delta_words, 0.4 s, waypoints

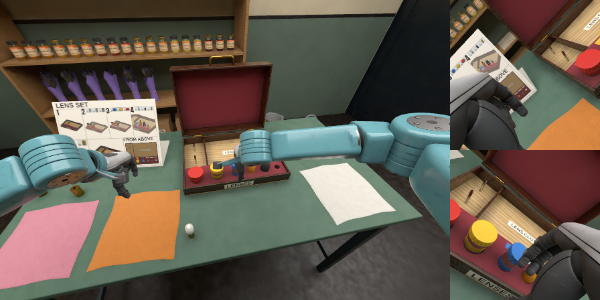R 49 442 385, 0 100 0, -2 0 100, 42, tips 15 18 124, 21 75 125, 4 75 125. L -265 393 298, 0 100 0, 9 0 -100, 38, tips 15 -10 124, 15 -83 125, 6 -44 74. Base. Head -5 42. Camera 596, 0 67 74, 100 0 0

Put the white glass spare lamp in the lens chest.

R left 109 down 10 near 101 cw 7 close 1t500500500i500500500m500500500 L open 1t500500500i500500500m500500500 E501500
